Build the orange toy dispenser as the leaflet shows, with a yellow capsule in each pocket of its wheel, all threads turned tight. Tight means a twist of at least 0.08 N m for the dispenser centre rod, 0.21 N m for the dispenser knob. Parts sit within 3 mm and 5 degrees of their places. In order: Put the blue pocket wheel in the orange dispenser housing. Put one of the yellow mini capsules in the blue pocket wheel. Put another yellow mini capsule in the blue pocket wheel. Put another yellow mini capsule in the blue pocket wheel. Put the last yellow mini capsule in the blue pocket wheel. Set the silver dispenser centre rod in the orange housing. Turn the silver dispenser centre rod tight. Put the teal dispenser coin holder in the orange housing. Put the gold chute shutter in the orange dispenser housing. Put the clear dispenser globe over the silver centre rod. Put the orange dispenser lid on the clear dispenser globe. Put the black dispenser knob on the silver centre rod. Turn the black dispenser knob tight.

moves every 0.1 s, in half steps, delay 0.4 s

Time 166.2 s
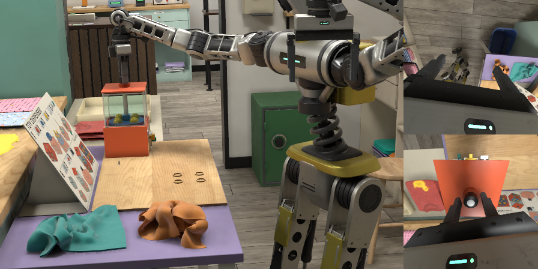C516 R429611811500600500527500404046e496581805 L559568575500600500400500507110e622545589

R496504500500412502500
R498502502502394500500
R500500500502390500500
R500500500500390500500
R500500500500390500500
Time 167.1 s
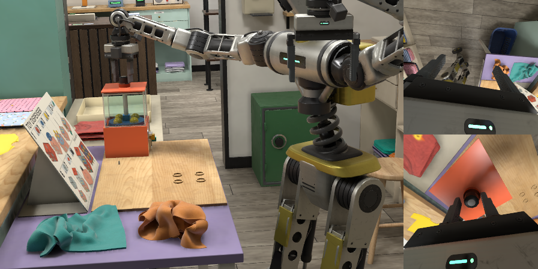C516 R428611811500600500595500468046e496580805 L559568575500600500400500507110e622545589

R500500500500392500500
R500500500500392500500
R500500500500390500500
R500500500500390500500
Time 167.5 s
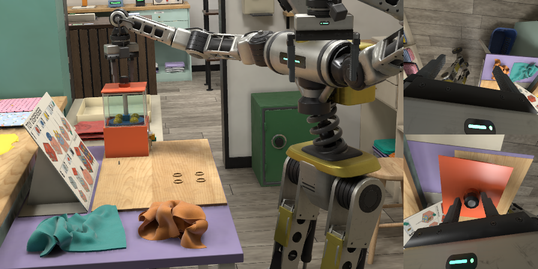C516 R428611811500600500592500539046e496580805 L559568575500600500400500507110e622545589

R500500500500390500500
R500500502500390500500
R500500502500390500500
R500500500500390500500
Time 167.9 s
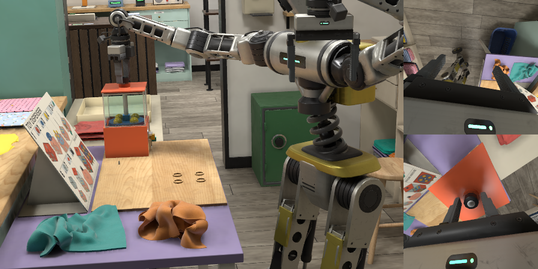C516 R428611811500600500524500597046e496580805 L559568575500600500400500507110e622545589

R500500500500390500500
R500498500500390500500
R500498500500390500500
R500500500500390500500
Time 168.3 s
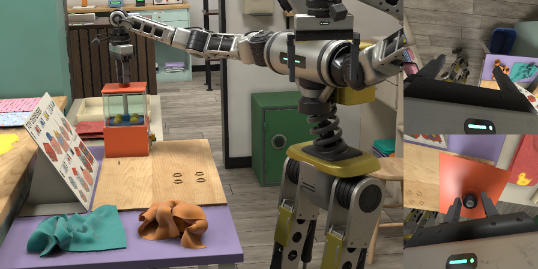C516 R428611811501600500444500583046e496579805 L559568575500600500400500507110e622545589

R500500500500392500500
R500500500500392500500
R500500500500390500500
R500500500500400500500
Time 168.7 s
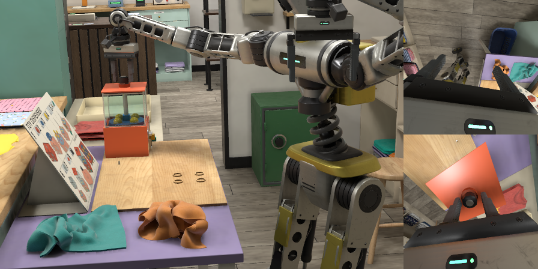C516 R428611811500600501401500515046e496579805 L559568575500600500400500507110e622545589

R500500500500440498500
R500500500500480498460
R500500498500498500460
R500500500500500500465
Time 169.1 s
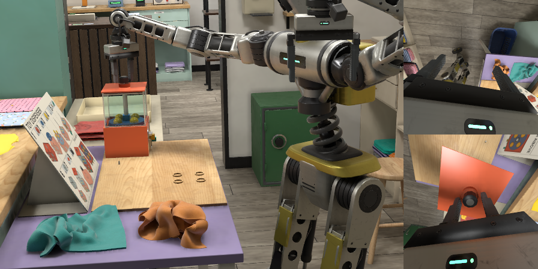C516 R428611811500600501422500437046e497579806 L559568575500600500400500507110e622545589

hold
R500500498500512500500
R500500500500552500500
R500500500500590500500
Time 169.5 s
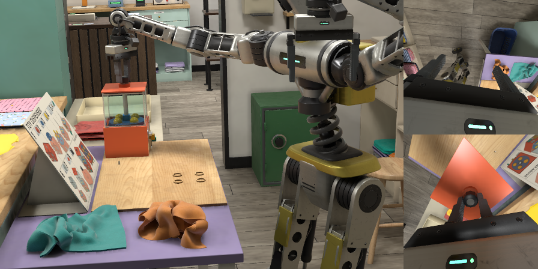C516 R428611811500600500442500419031e497579805 L559568575500600500400500507110e622545589

R500500498500606500500
R500500498500610500500
R498500498500610500500
R498500498500610500500
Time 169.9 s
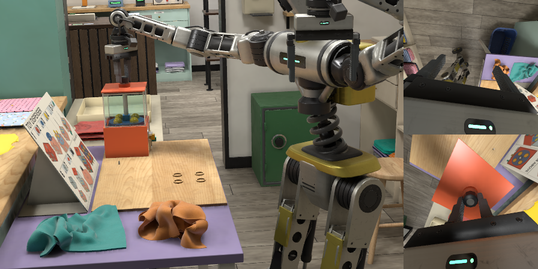C516 R428611811500600500429500430031e496579805 L559568575500600500400500507110e622545589

R498500498500610502500
R496500498500610502500
R496500498500610500500
R494500498500610500500
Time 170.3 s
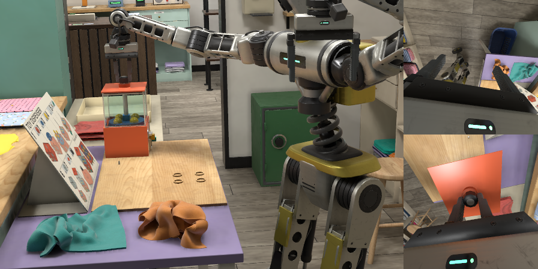C516 R429611811501600500400501504031e496579805 L559568575500600500400500507110e622545589

R494502498500610502500
R494502500502610502500
R494502500500610500500
R492502500500610502500
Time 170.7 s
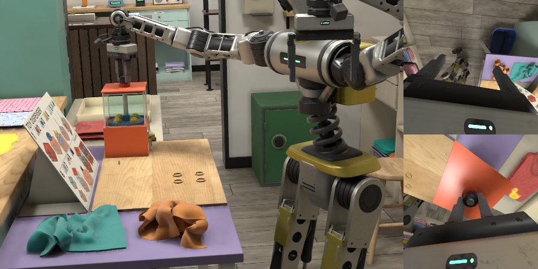C516 R429611811501600500435501576031e496580805 L559568575500600500400500507110e622545589

R492502502502610502500
R492502502502610502500
R494502502502610502500
R494502504502610502500
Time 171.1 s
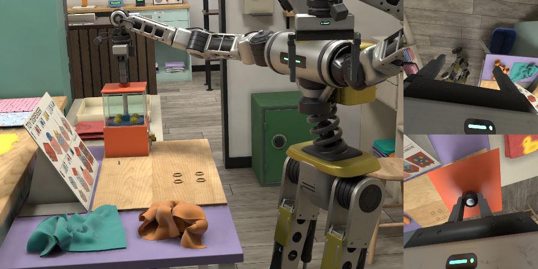C516 R429611811501600499513501599031e496580805 L560568574500600500400500507110e622545589

R494502504502610500500
R494502504502610500500
R496502504502610500500
R496502504502610500500e502496502
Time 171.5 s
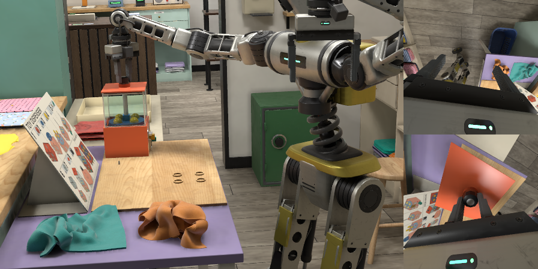C516 R429611810500600499582500558031e496581805 L559568574500600500400500507110e622545589

R498502504502610500500
R498502504500610500500
R500502504500610500500
R500502504502600500500
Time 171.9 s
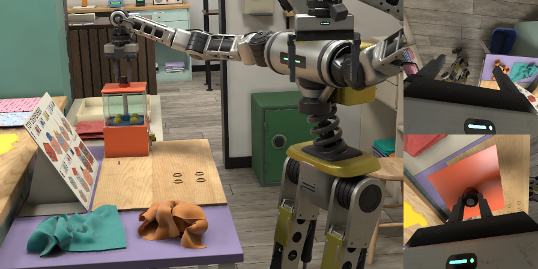C516 R429611810500600499598500479031e496581804 L559568574500600500400500507110e622545589

R500502504500560500500
R500502502500522500500
hold
hold
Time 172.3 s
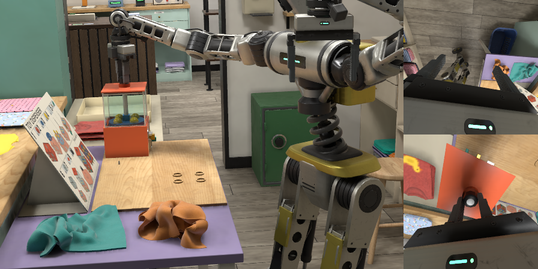C516 R428611811500600500551500414031e496581805 L559568574500600500400500507110e622545589

R500502502500498500515
hold
hold
hold
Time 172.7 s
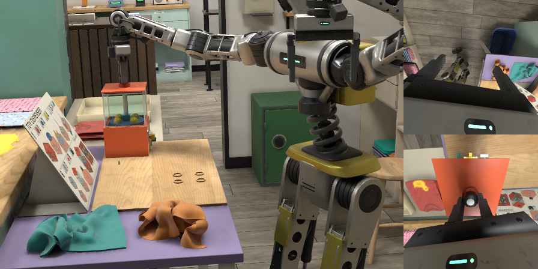C516 R428611811500600500525500403031e496581805 L559568574500600500400500507110e622545589

R500498500500490500500
R500498500500450500500
R502500500502410500500
R502500500502392500500
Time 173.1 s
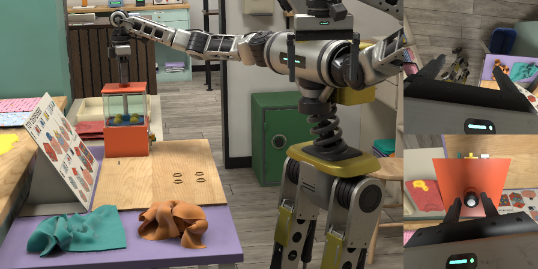C516 R428612811500600500526500403046e496581805 L559568575500600500400500507110e622545589

R500500500500390500500
R498498500500390500500
R500500500500390500500
R500500500500390500500
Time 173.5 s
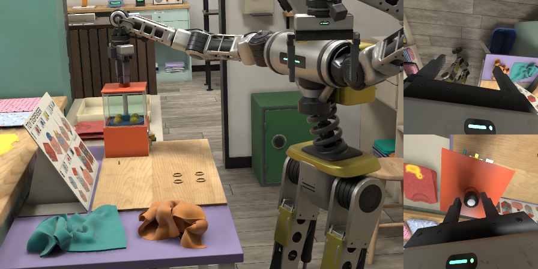C516 R428611811500600500558500419046e496581805 L559568575500600500400500507110e622545589

R500500500500390500500
R500500500500390500500
R500500500500390500500
R500500502500390500500
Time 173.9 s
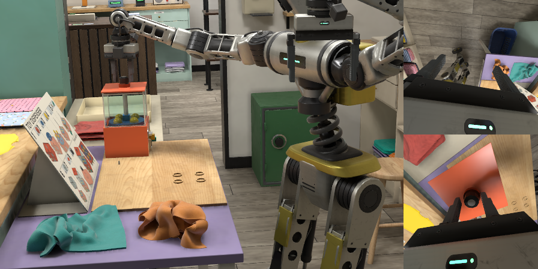C516 R428611811500600500599500488046e496580805 L559568575500600500400500507110e622545589

R500500500500390500500
R500498500500392500500
R500498500500392500500
R500500500500390500500
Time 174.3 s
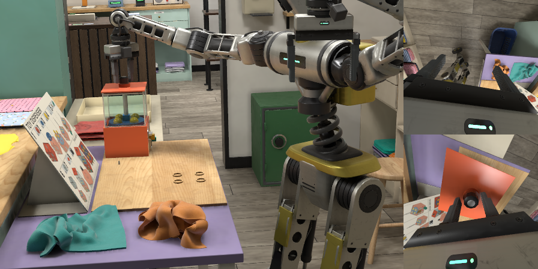C516 R428611811500600500576500566046e496580805 L559568575500600500400500507110e622545589

R500500500500390500500
R500500500500390502500
R500500500500390502500
R500500500500390500500
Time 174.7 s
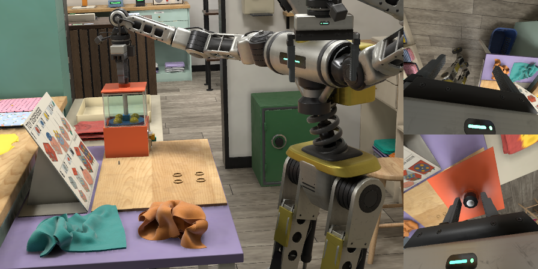C516 R429611811500600500503500600046e496580805 L559568575500600500400500507110e622545589

R500500500500390500500
R500500500500390500500
R500500500500390500500
R500500500500390500500
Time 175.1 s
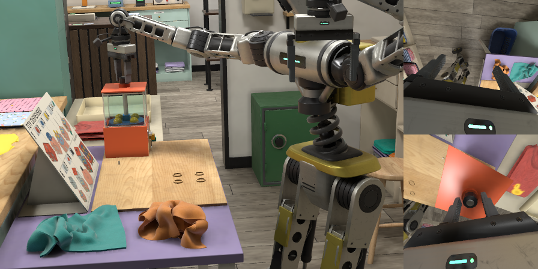C516 R429611811500600500428500570046e497579805 L559568575500600500400500507110e622545589

R500500500500390500500
R500500500500390500500
R500500500500402500500
R500500500502442500500
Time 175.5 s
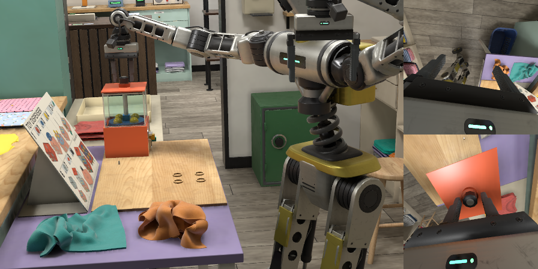C516 R429611811500600500400500494046e497579805 L559568575500600500400500507110e622545589

R500500500502480500460
R500500500500498500460
R500500500500500500468
hold
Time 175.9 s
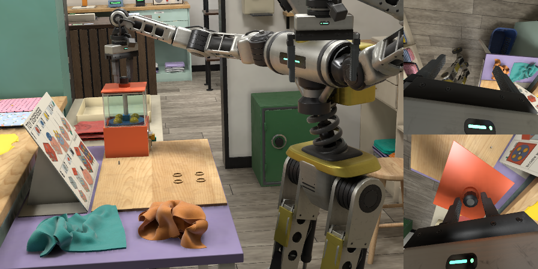C516 R429611811500600500435500424046e497579806 L559568575500600500400500507110e622545589

R500500500500512500500
R500500500498552500500
R500500500500590500500
R500500500500606500500
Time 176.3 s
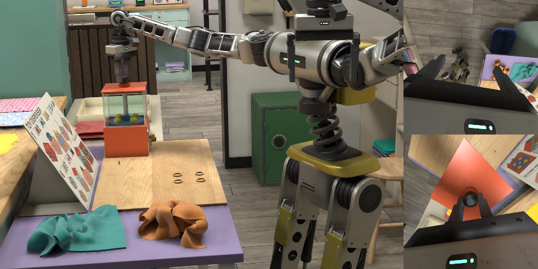C516 R428611811500600501442500419031e497579806 L559568575500600500400500507110e622545589

R500500500498610500500
R498500500500610500500
R498500498500610500500
R498500500500610502500
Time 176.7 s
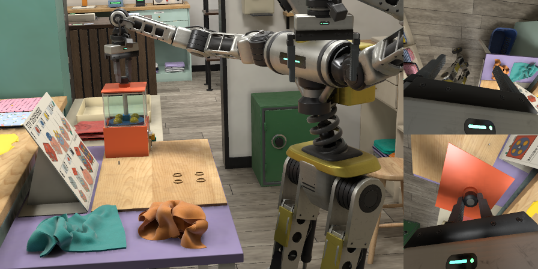C516 R429611811500600501417501445031e497579805 L559568575500600500400500507110e622545589

R498500500500610502500
R498500500500610502500
R496500500500610502500
R496500500500610502500
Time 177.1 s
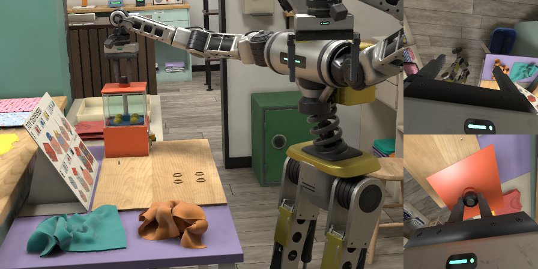C516 R429611811501600500403501524031e496579805 L559568575500600500400500507110e622545589

R496500500500610502500
R496500500500610502500
R496500502502610500500
R496500502502610500500
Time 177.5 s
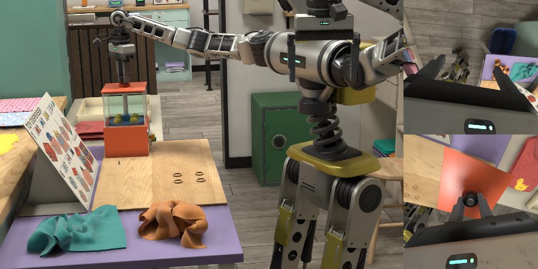C516 R429611811501600500452501588031e496580805 L559568575500600500400500507110e622545589

R496500502502610502500
R496500502502610502500
R496500502502610500500
R496500504500610500500e498496500
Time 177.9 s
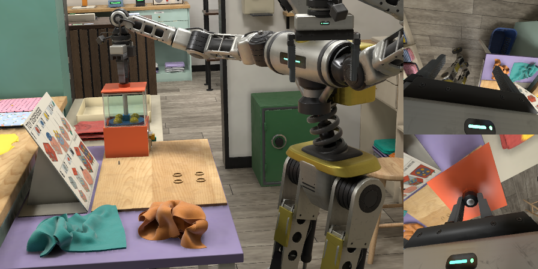C516 R429611811501600499532500595031e496580805 L559568575500600500400500507110e622545589

R498500504502610500500
R498500504502610500500
R498500504500610500500
R498500504500610500500
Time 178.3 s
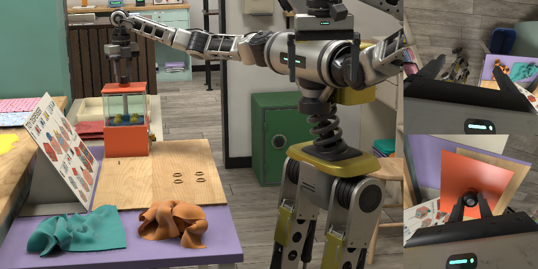C516 R429611811500600499592500540031e496581805 L559568575500600500400500507110e622545589

R498500504502610500500
R500500504502610500500
R500500502500600500500
R500500502500560500500
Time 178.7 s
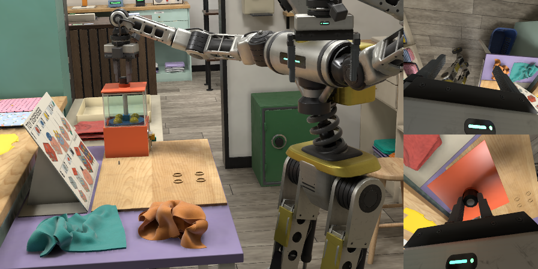C516 R429611811500600500592500460031e496581805 L559568574500600500400500507110e622545589

R500500502500520500500
hold
hold
R500500502500500500515
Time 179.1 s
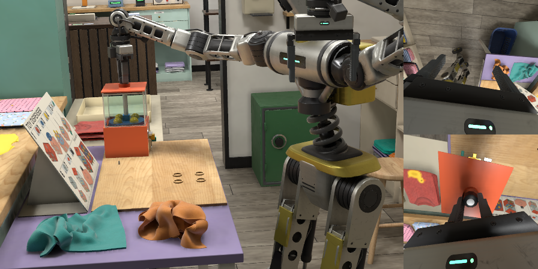C516 R428611811500600500535500406031e496581804 L559568575500600500400500507110e622545589

hold
hold
hold
R500500500500490500500
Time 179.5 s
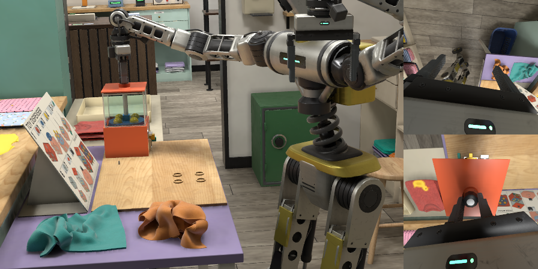C516 R428611811500600500527500404031e496581804 L559568574500600500400500507110e622545589

R500500500500450502500
R500500500500410502500
R502500500500394500500
R500498500502390500500
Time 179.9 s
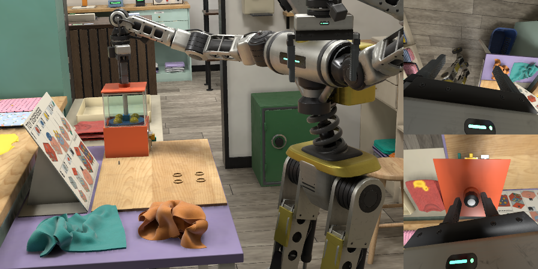C516 R428611811500600500527500404046e496581804 L559568575500600500400500507110e622545589

R500498500502390500500
R500500500500390500500
R500500500500390500500
R500500500500390500500
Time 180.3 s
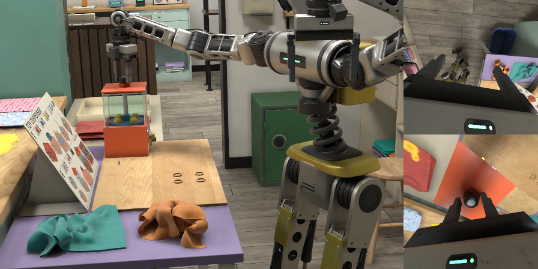C516 R429611811500600500580500440046e496581805 L559568575500600500400500507110e622545589

R500500500500390500500
R500500500500392500500
R500500500500392500500
R500500500500390500500
